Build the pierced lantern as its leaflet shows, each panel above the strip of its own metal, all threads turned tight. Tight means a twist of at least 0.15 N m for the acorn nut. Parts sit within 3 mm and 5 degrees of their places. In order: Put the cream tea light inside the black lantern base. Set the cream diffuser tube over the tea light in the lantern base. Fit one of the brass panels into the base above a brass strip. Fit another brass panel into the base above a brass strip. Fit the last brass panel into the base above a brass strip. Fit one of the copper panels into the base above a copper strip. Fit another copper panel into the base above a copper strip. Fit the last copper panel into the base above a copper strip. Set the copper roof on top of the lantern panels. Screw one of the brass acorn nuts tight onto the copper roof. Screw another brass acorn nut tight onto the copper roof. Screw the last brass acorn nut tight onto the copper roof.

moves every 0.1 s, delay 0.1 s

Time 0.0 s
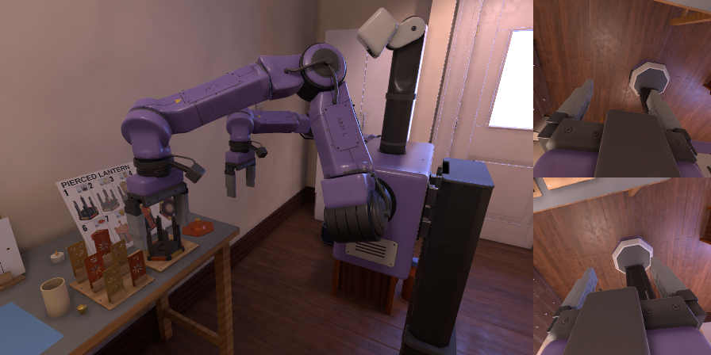C520 R477593464500600500551500586094e542548517 L445581376500600500551500586094e522504403

hold
B503500497
B511500490
B522500480
B533499469
L496502505 B543498460
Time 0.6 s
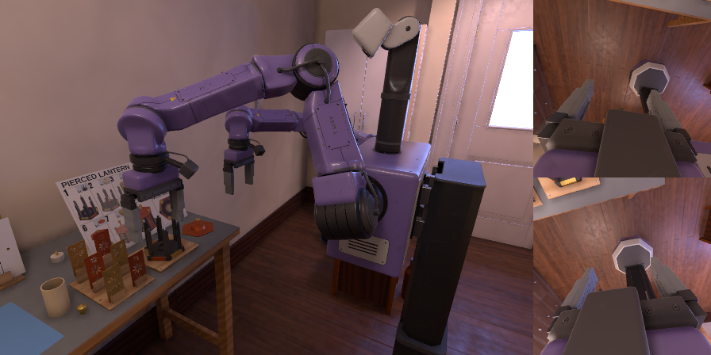C520 R475592471500600500554500584094e541548520 L439581384499600501554500584094e518504407

R498502505 L497501505 B551498453
L499500504 B558497448
B564497442
B567496439
B568496437
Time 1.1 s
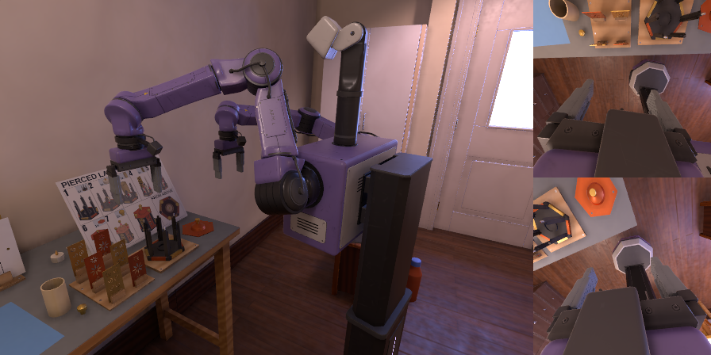C520 R462593509500600500569500573094e537548543 L411581430500600500569500573094e494504435

L500500502 B568496438
B566496441
B561497445
B555497451
B547498458
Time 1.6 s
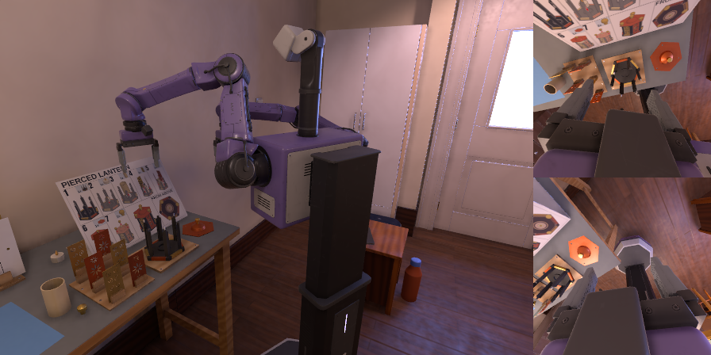C520 R457593555500600500583500556094e538548571 L390582490500600500583500556094e472504476

B538498465
B527499475
L501499496 B516499486
R500498496 L501499494
hold
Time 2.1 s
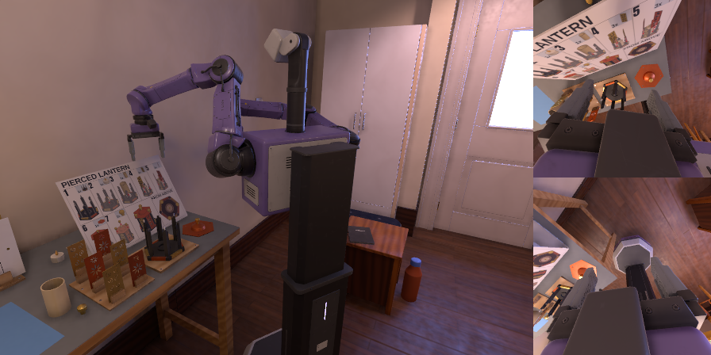C520 R458593576500600499588500547094e541548586 L385582518500600499588500547094e464504499

hold
hold
L500500503
hold
hold
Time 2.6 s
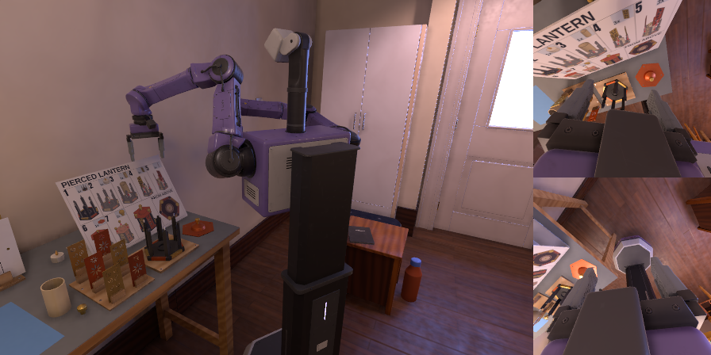C520 R458593575500600500588500547094e541548586 L385582516500600500588500547094e464504499

hold
L494501490500501500460
L487503481500502500500
L476505468501503500500
L467507458501504500500
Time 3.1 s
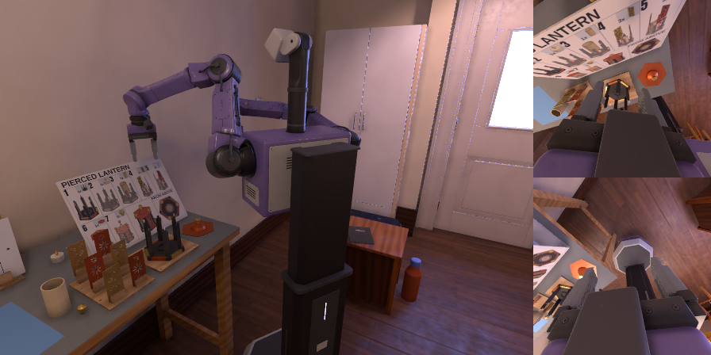C520 R459593575500600500588500547094e541548586 L383582513500600500589500546054e463504498

L461508451501505500500e464497485
L458509449501506501500e462502490
L456508450501507501500e460506494
L455508452501507501500e457508490
L453508454501507501500e454509483
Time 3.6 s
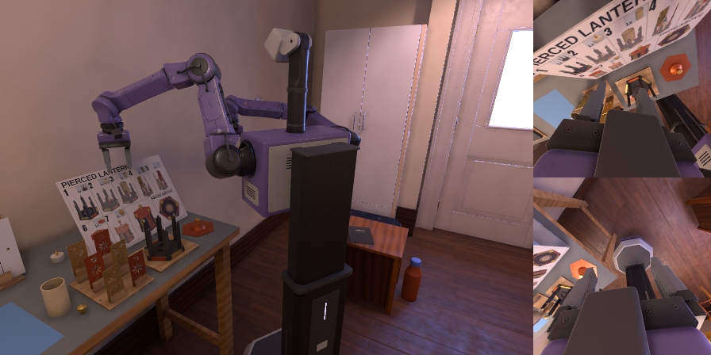C520 R458593575500600500588500547094e541548586 L366585492500600503592499538054e448503492

L451509455501508501500e452511477
L447509457501508501500e450515474
L445509461501509501500e449520473
L442510467501509502500e449527473
L441513472501509502500e449534473
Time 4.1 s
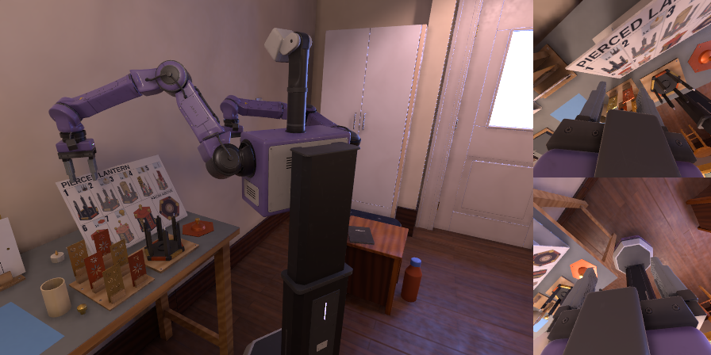C520 R458593575500600500588500547094e541548586 L345589474501600505596498527054e427509482

L443521476502508502500e449541474
L447530478502508501500
L456542482502509501500
L466552486502509502500
L478560492502508502500
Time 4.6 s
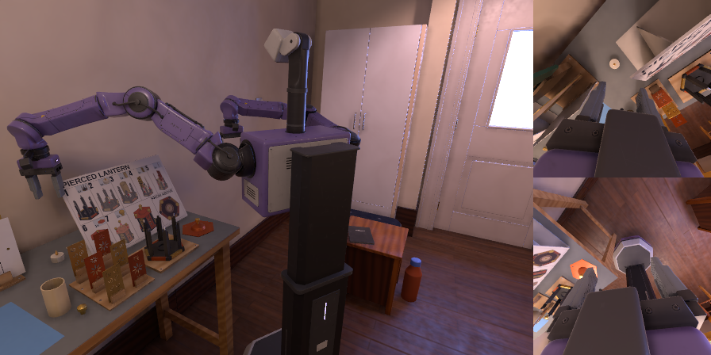C520 R458593575500600500588500547094e541548586 L323601463501600507599498514054e406526471

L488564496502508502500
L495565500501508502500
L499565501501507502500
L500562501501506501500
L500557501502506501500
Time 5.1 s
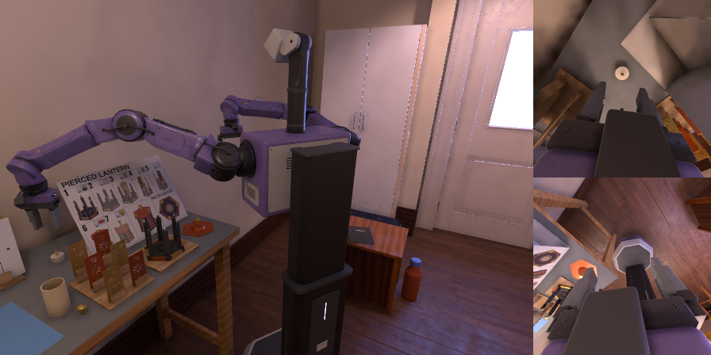C520 R458593575500600500588500547094e541548586 L319628462501600509600499503054e397542467

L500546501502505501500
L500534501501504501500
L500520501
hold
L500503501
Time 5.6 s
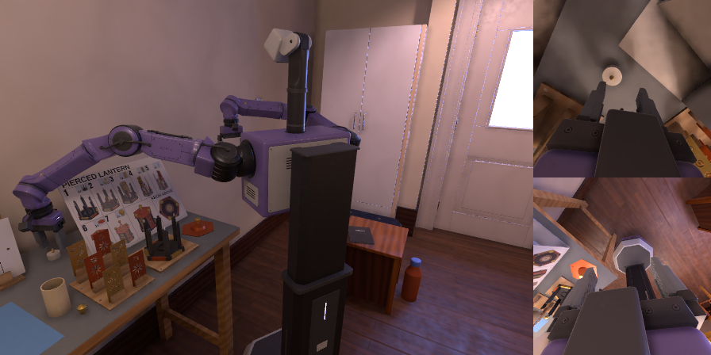C520 R458593575500600500588500547094e541548586 L319645462501599510600500497054e394553465

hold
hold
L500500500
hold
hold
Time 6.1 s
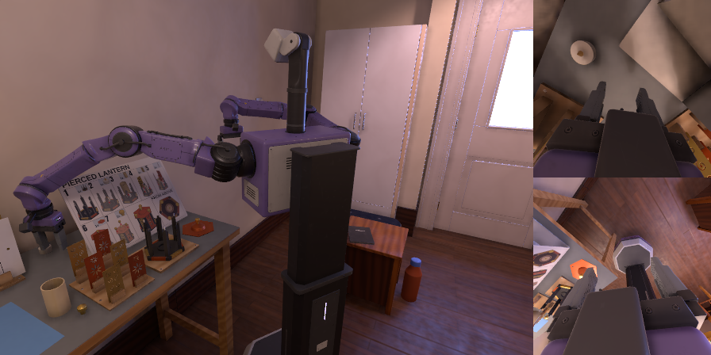C520 R458593575500600500588500547094e541548586 L319645462500599510600500497054e394553465

L499488501
L497478502501499500500
L493475505504495502500
L491480506507490503500
L490489507510485504500
L490495507513482504500
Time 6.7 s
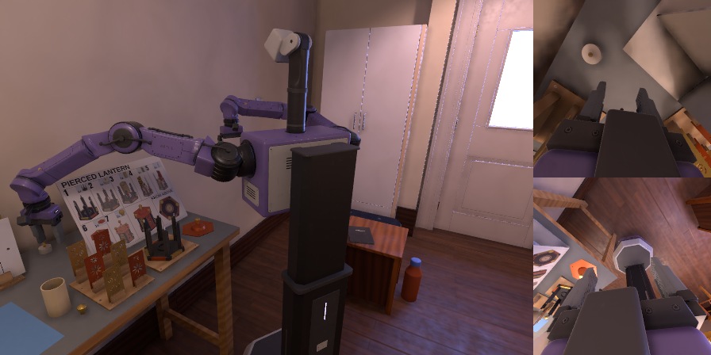C520 R458593575500600500588500547094e541548586 L317639463499599513600501500054e394550464

L490499507514481504500
L490500507514480505500
L489501507513480505500
L489502508513480505500
L488503507514481505500
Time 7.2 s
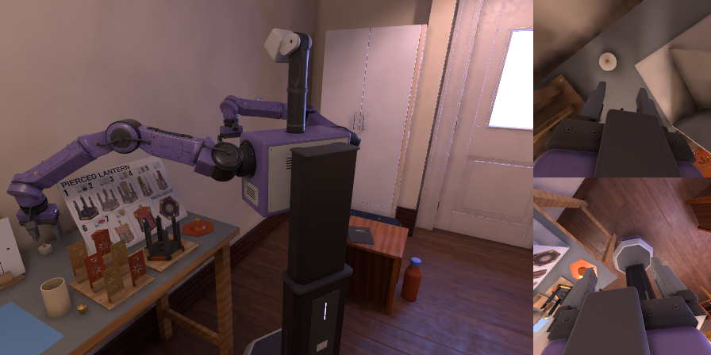C520 R458593575500600500588500547094e541548586 L312637466485594530595505530054e395548459

L488504507514481505500
L489506506514480505500
L489505506513480505500e500500491
L490507505512482504500e500503491
L491510505510485504500e499506491
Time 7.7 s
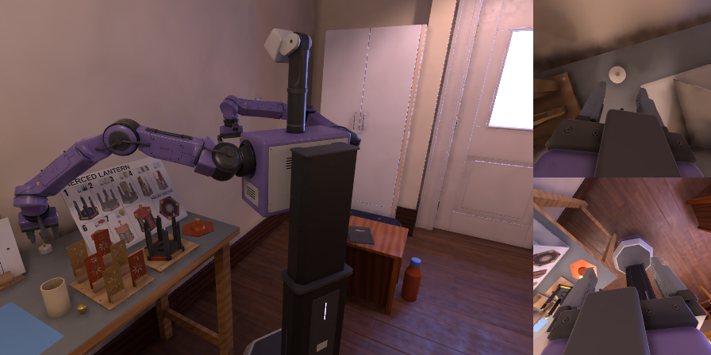C520 R458593575500600500588500547094e541548586 L307639469468585541582503557054e396548454

L492516504507490503500e498513492
L494520503
L496517502
hold
L500503500
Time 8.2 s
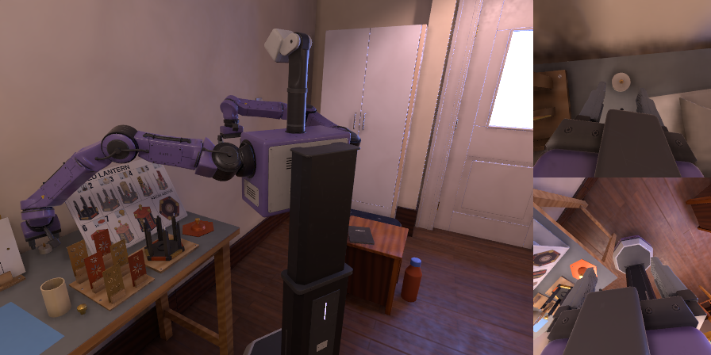C520 R458593575500600500588500547094e541548586 L304646470459580544573500568054e395553451

hold
hold
hold
hold
L496504504
L493509508
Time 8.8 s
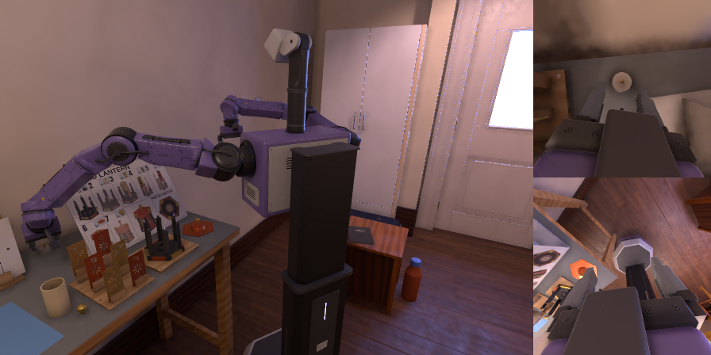C520 R458593575500600500588500547094e541548586 L304647470459580544573500568054e395554451

L491514510
L491516510
L492515508
L494511506
L496506504
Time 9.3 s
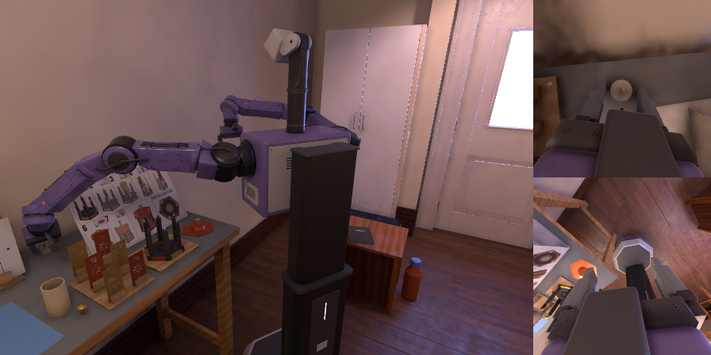C520 R458593575500600500588500547094e541548586 L301651474459580544573500568054e393561453

hold
hold
hold
hold
L500500500500500500476
hold
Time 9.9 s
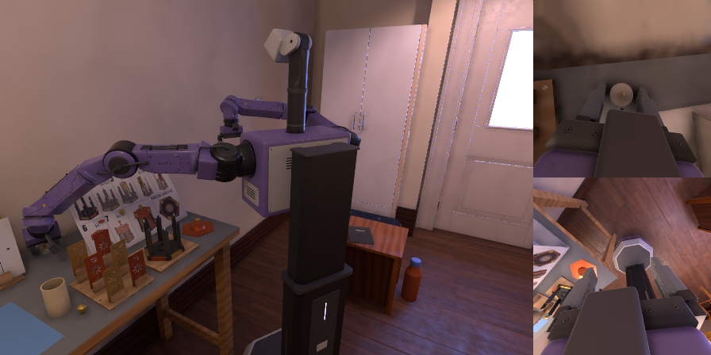C520 R458593575500600500588500547094e541548586 L299654475459580544573500568054e393564454

hold
hold
L502495498
L504488496
L511484486
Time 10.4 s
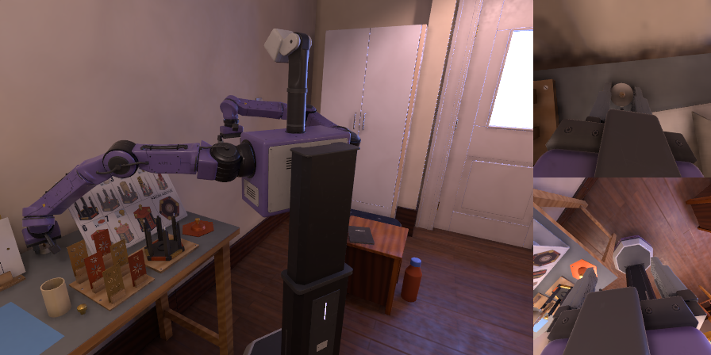C520 R458593575500600500588500547094e541548586 L300653475459580544573500568036e393564454

L522488472
L531495461
L536500456e511472479
L532504460e508479488
L525508469e504489495
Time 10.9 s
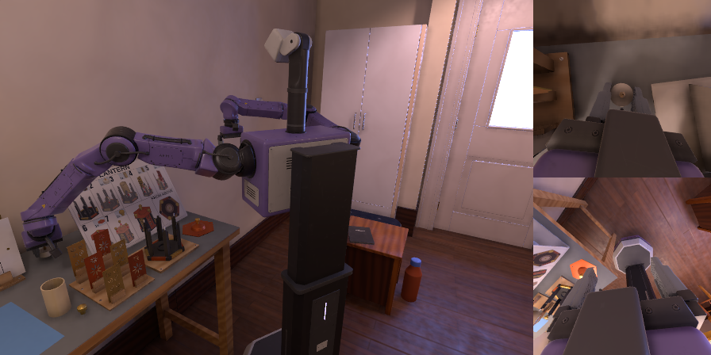C520 R458593575500600500588500547094e541548586 L310649462458580544573500568036e396553446

L516510480e500498500
L508511490e498504502
L503508496e498505501
L501505499e499503502
hold
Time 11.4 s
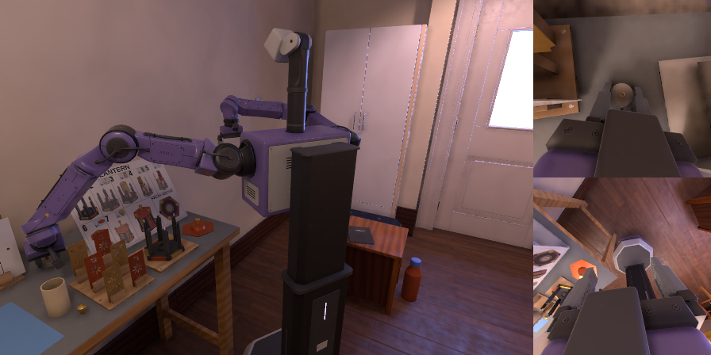C520 R458593575500600500588500547094e541548586 L316653455459580544573500568036e397551445

L500500500
hold
hold
L500500500500500500518
hold
hold
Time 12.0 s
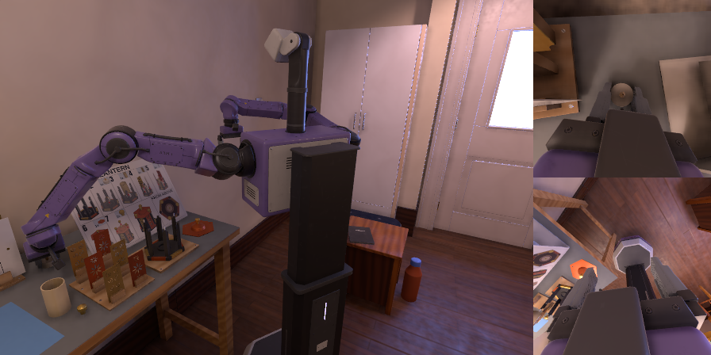C520 R458593575500600500588500547094e541548586 L316654455459580544573500568044e397551446

hold
hold
L500499500498500498500
L500499500495500495500
L500499500490500491500
L500500500487499488500
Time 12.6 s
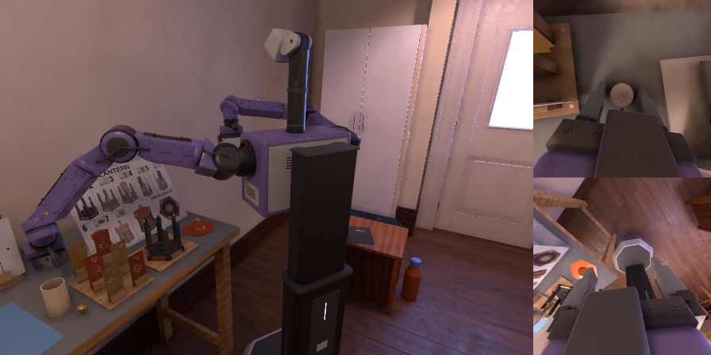C520 R458593575500600500588500547094e541548586 L315654455461583541573500568054e396551447

L500500500485498487500
L500500500485496486500
L501500500486493486500
L501501499487490486500
L502501499488489487500
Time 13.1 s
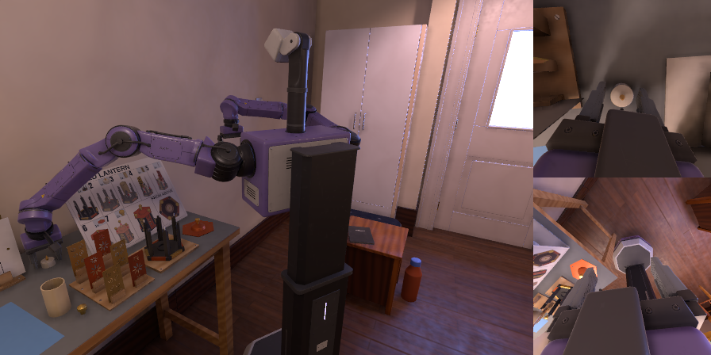C520 R458593575500600500588500547094e541548586 L315654455478595522569500572054e394552460

L502501500490489489500
L502500499492491491500
L501500499494493494500
L501500499496496496500
hold
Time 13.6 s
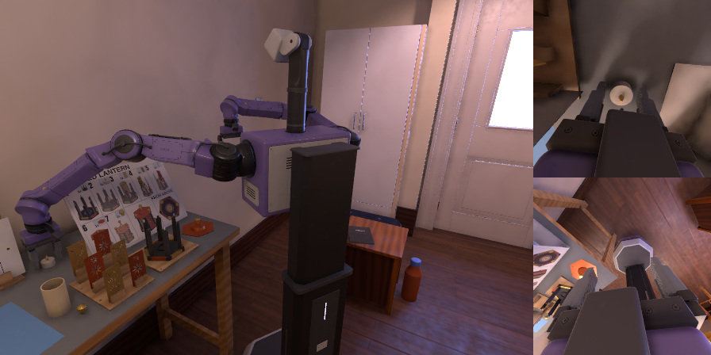C520 R458593575500600500588500547094e541548586 L316654455490599507558500581054e393558469

hold
hold
hold
L500499500500500500475
hold
hold
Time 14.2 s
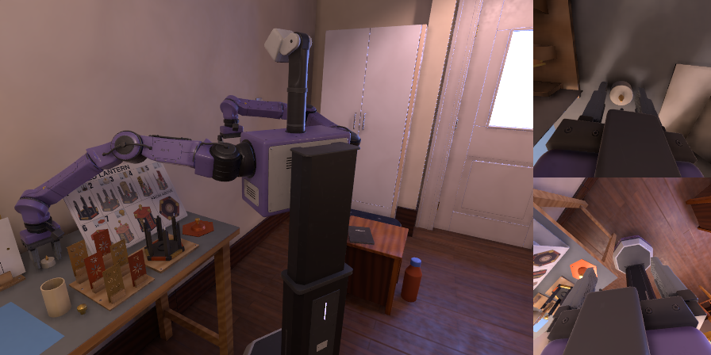C520 R458593575500600500588500547094e541548586 L316654455491599506558500582036e393559469

hold
L500494500
L500483500500500500504
L500467500
L501451500
L501439500
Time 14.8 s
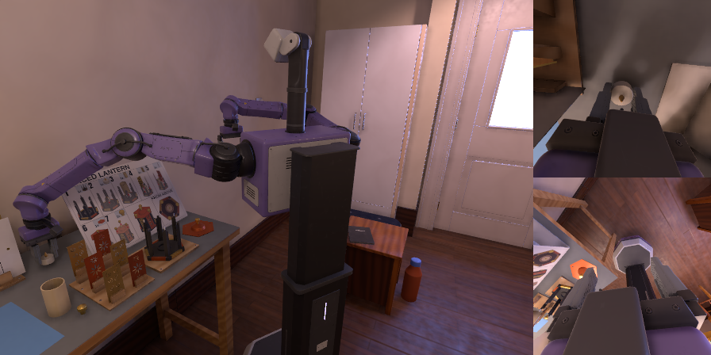C520 R458593575500600500588500547094e541548586 L316649455491599506558500582036e393556470

L501433500e512463506
L501431500
L502431500
L506432502
L514435505
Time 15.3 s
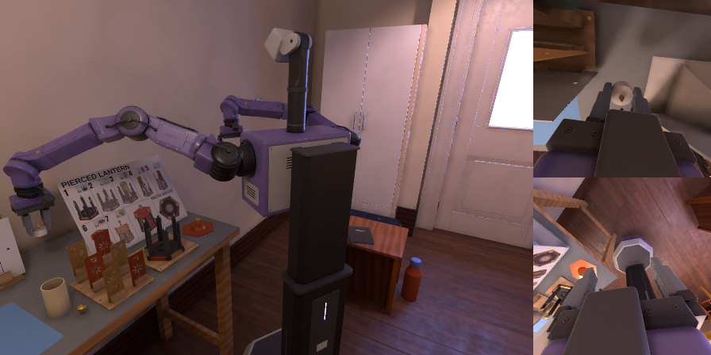C520 R458593575500600500588500547094e541548586 L316622455491599506558500582036e398540471

L527444511
L542457517e537454523
L554474522e544456530
L561490525e546461532
L563503527e546468530
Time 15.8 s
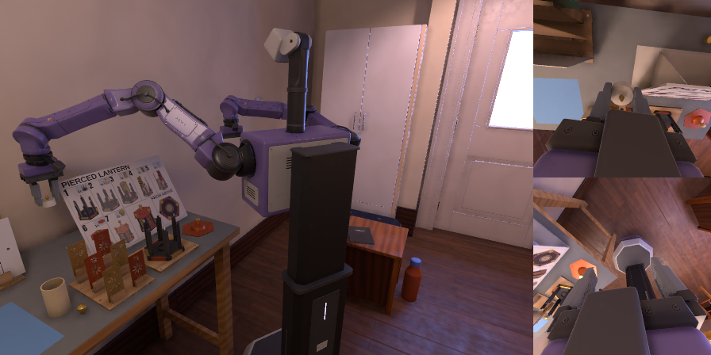C520 R458593575500600500588500547094e541548586 L328600460490599506558501582036e411521478

L562510528e545474528
L561512531e545480527
L559513535e545484526
L557513540e544488525
L554513543e544491525
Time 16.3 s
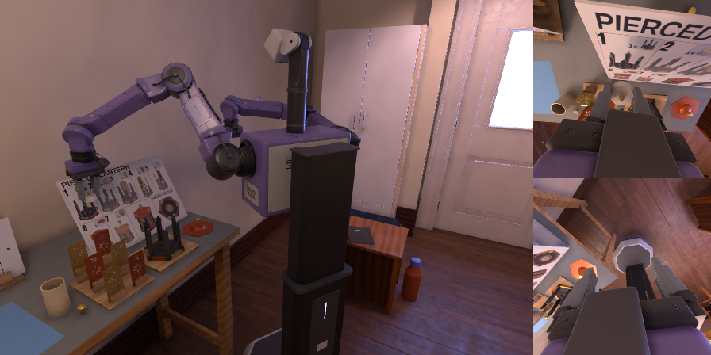C520 R458593575500600500588500547094e541548586 L353603473490599506558501582036e431510491

L551513546e543495524
L548513549e542498523
L546513552e541501522
L544513553e540503520
L542513551e537505518
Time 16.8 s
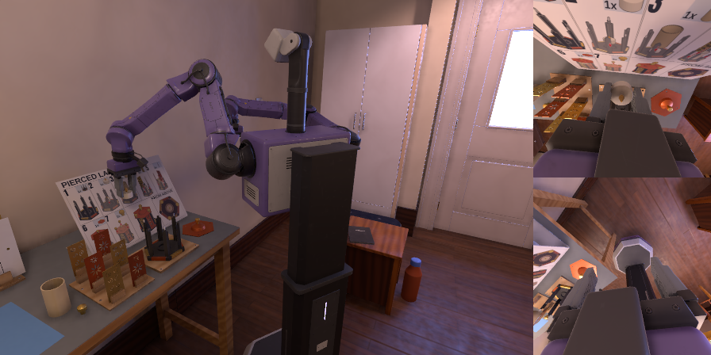C520 R458593575500600500588500547094e541548586 L374608493490599506558501582036e449508501

L537513547e531505513
L529514537e519501505
L519517524e505499500
L510515512
L504510505
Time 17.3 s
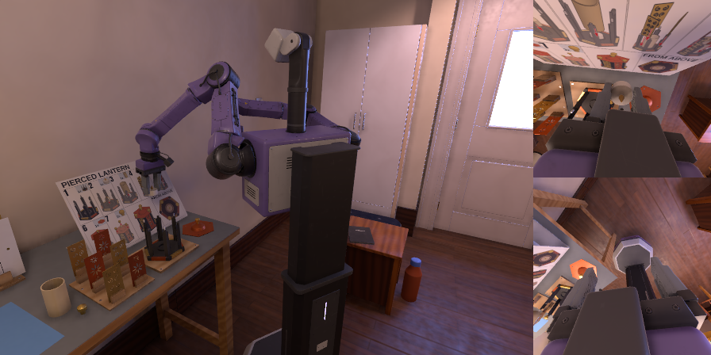C520 R459593575500600500588500547094e541548586 L387613511491599505558501582036e460509507

hold
hold
hold
L501500500
B499500501
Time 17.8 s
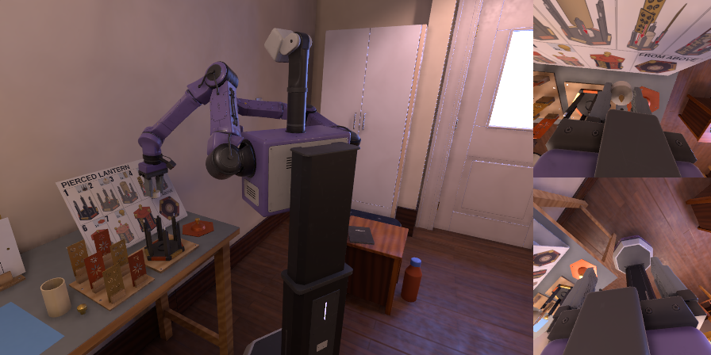C520 R458593575500600500588500547094e541548586 L389616513491599506558500582036e459509506

B493500505
B480500511
B465500516
B453500518
B444500523
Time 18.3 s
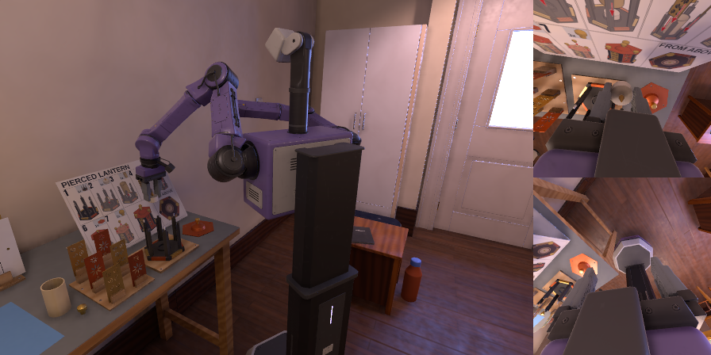C520 R457594566500600499586500551094e540548579 L390617501491600505554501584036e462509496

L503498497 B439500527
R501500500 B439500529
B443500529
B451500526
B462501520
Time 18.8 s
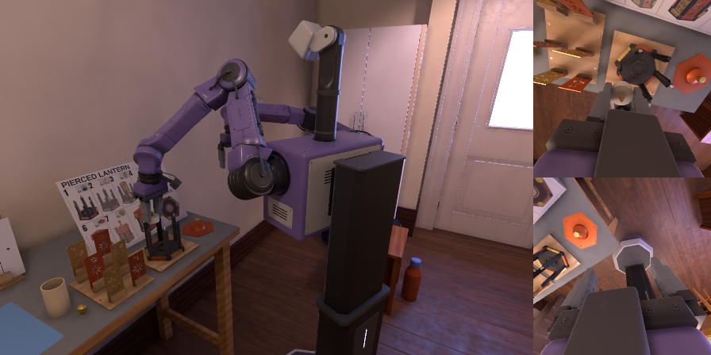C520 R465593530500600500579500561094e545548554 L407616457490599505544500590036e477509463

B476501512
hold
R498502506
hold
hold
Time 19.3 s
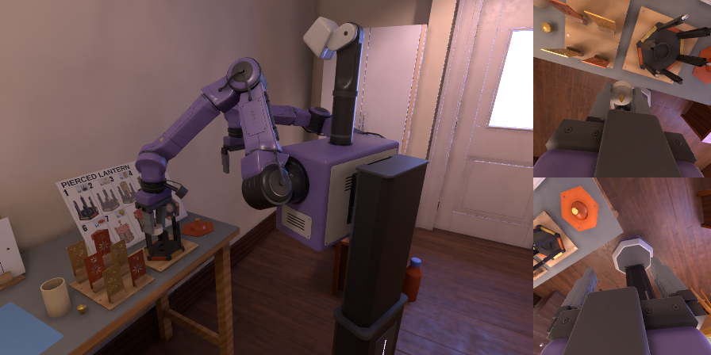C520 R469593518500600500577500564094e548548545 L413616444490599504541500591036e483509452

hold
hold
hold
hold
R501501503 L499500503 B500500500
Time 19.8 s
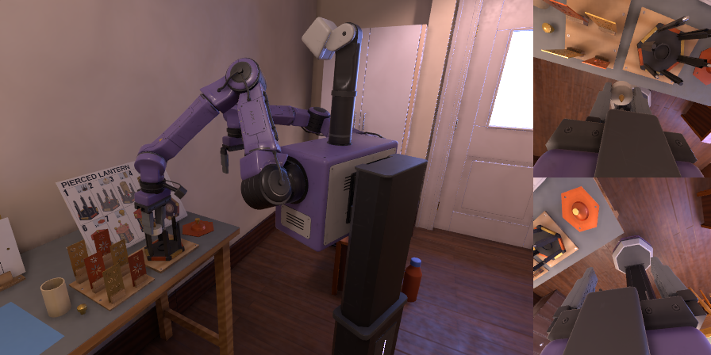C520 R469593518500600500577500564094e547548545 L413616443490599504540500591036e483509451

R508500508500503500500 L498500511500501500500e499500499
R519499516500507500500 L496500523e497500499
R532499529500511500500 L493500542500503500500e494502501
R542500541500515500500 L490501557500504500500e491505505
R548501548500517500500 L488507565500505500500e485509507
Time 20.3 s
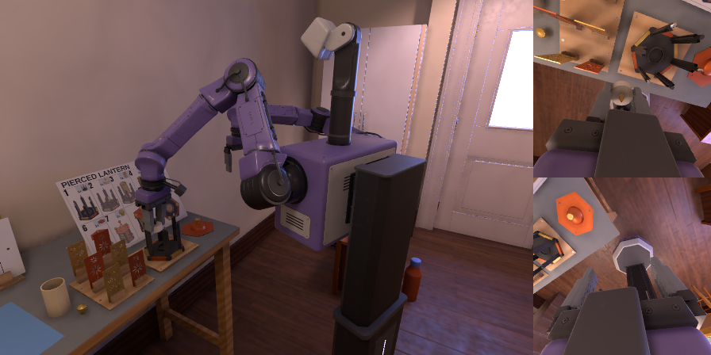C520 R474593523500600500581500559094e553548549 L411616450491599504541500591036e482509451

R551501550500519500500 L488515563501505500500e481514512
R552500548500519499500 L491533547501505500500e475520515
R551499547500519499500 L494550530501504500500
R548499544500517499500 L498560514501504501500
R542499540500515499500 L499559505501503501500
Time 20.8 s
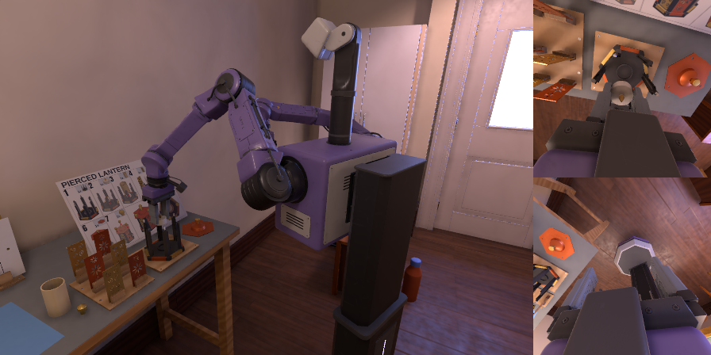C520 R494593544499600500593501536094e576550560 L407626473492600504548500588036e473516457

R533500531500512499500 L500549500
R524500522500509499500 L500537499
R514499513 L500523498
R507499506
hold
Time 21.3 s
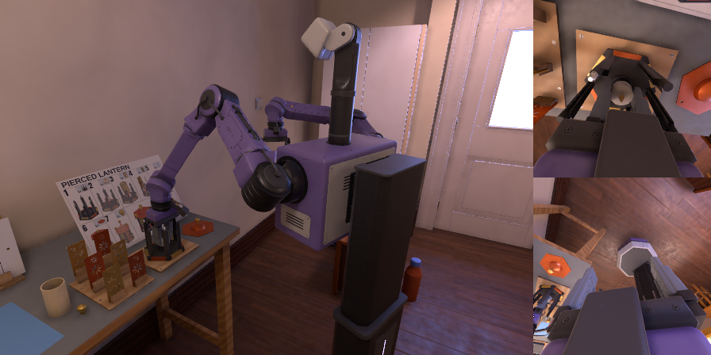C520 R507593557499600500598501519094e590551562 L406646474491599505550500587036e463525460

L500501500
hold
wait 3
L500501499
L500502499
L500504500
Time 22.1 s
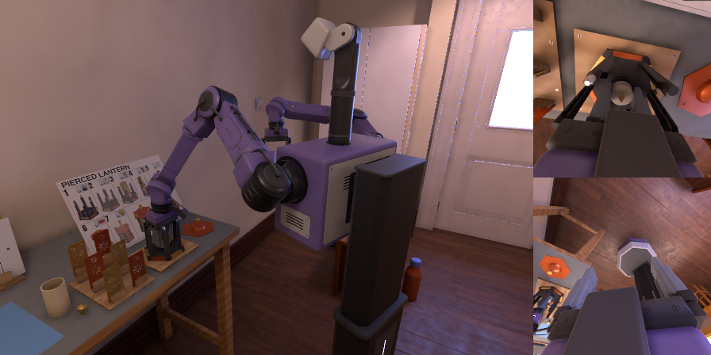C520 R508593557500600500598500519094e590551562 L406647474491599505550500587036e462526460

L499506500
L499507500
L500507500
hold
hold
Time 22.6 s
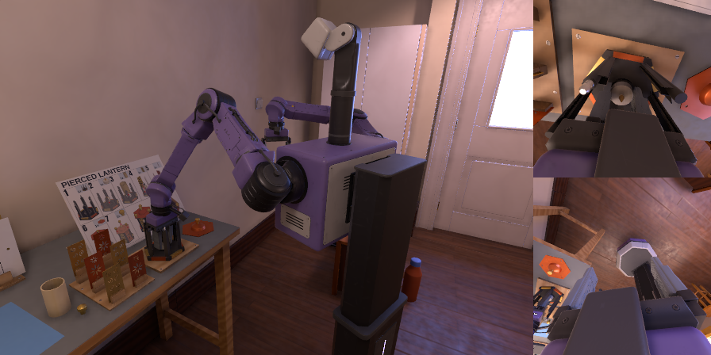C520 R508593557500600500598500519094e590551562 L406649474491599505550500587036e461527460

L500500500
hold
hold
hold
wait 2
L500500500500500500518
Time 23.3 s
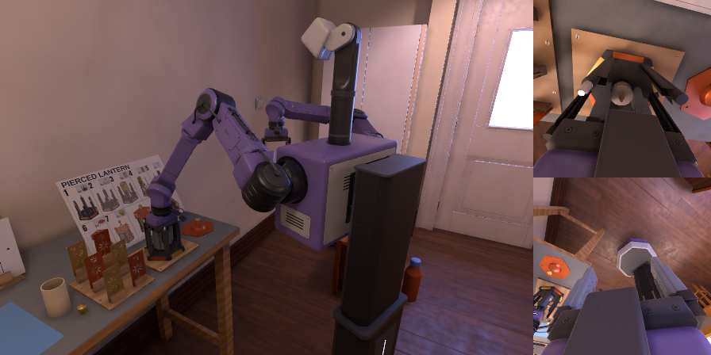C520 R508593557500600500598500519094e590551562 L406649474491599505550500587036e461528460

hold
hold
hold
L501495500
L501485499
L500470499
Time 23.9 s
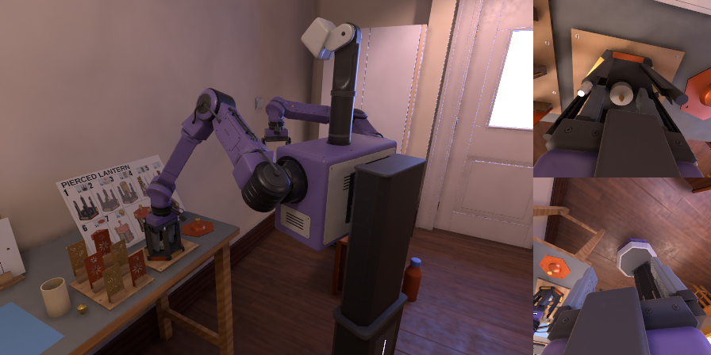C520 R508593557500600500598500519094e590551562 L406649474491599505550500587054e461527460

L500452500
L499441498
L495436493499499499500
L487444482499498498500e516479484
L476463467499498497500e497488483
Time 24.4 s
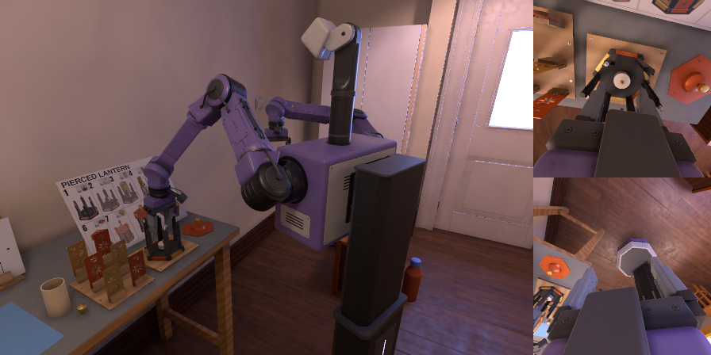C520 R508593557500600500598500519094e590551562 L406633474491599505550500586054e470517456

L466482454499497497500
L459495446499497498500
L457501443499497498500
L458501443499497498500
L458501443
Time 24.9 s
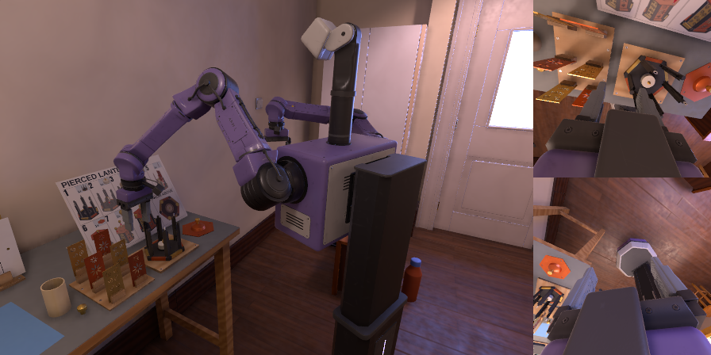C520 R508593557500600500598500519094e590551562 L393620455494600504547499588054e463515447

L459501443498498499500e465514477
L458501443498498499500e466517477
L458502444498497499500
L458502444499497499500
L458502443499497499500
